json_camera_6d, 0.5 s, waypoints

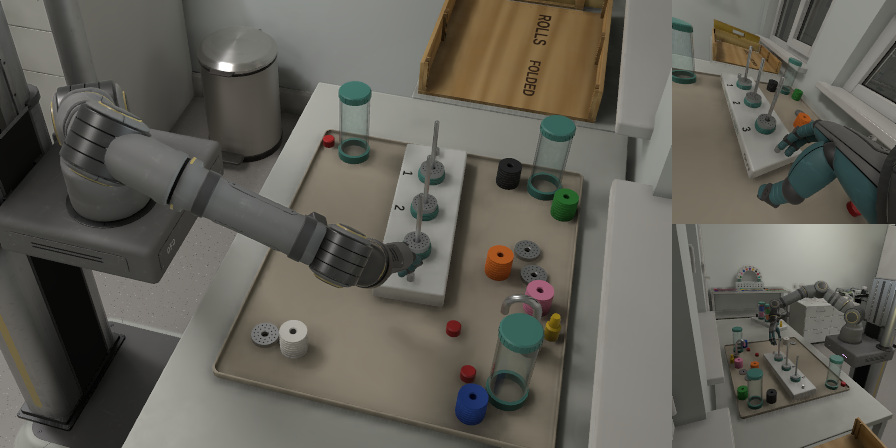R 66 74 1185, -16 42 89, 90 -30 30, 50, tips 13 8 104, 20 70 105, 5 71 105. Base. Camera 969, 0 -71 -70
{"arm": {"position": [0.066, 0.074, 1.185], "rotation": [-0.398, -0.856, 0.330, 0.904, -0.304, 0.300], "gripper": 0.050, "thumb": [0.013, 0.008, 0.104], "index": [0.020, 0.070, 0.105], "middle": [0.005, 0.071, 0.105]}, "base": [0.000, 0.000, 0.000]}

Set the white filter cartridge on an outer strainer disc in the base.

{"arm": {"position": [-0.051, 0.132, 1.145], "rotation": [-0.443, -0.839, 0.316, 0.879, -0.336, 0.339], "gripper": 0.047, "thumb": [0.013, 0.009, 0.104], "index": [0.020, 0.069, 0.105], "middle": [0.005, 0.069, 0.105]}, "base": [0.000, 0.000, 0.000]}
